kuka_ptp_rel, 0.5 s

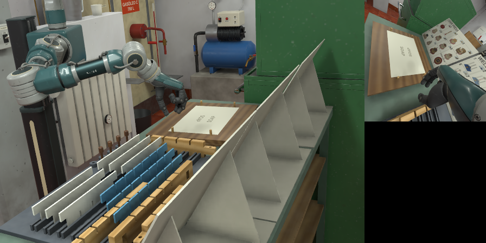R joints 61 79 -50 94 98 -64 -20, 534 -382 132, 3 1 -100, 85 52 3, 23, tips 15 28 124, 24 65 125, 6 66 125, -10 40 66, -21 39 59. Torso joints 654. Base. Camera 723 -1660 551, -12 93 -34, 99 10 -7

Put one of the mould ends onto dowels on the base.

PTP_REL {A1 3.11, A2 -7.44, A3 2.44, A4 -18.30, A5 9.03, A6 -15.73, A7 -29.58}
GRIP(21.7)
SET_thumb({thumb_x 0.0, thumb_y -2.5, thumb_z 0.7})
SET_index({index_x 0.0, index_y 0.8, index_z 0.5})
SET_middle({middle_x 0.0, middle_y 0.3, middle_z 0.0})
SET_ring({ring_x 0.3, ring_y 0.0, ring_z 0.9})
SET_little({little_x -0.4, little_y 0.0, little_z 1.1})
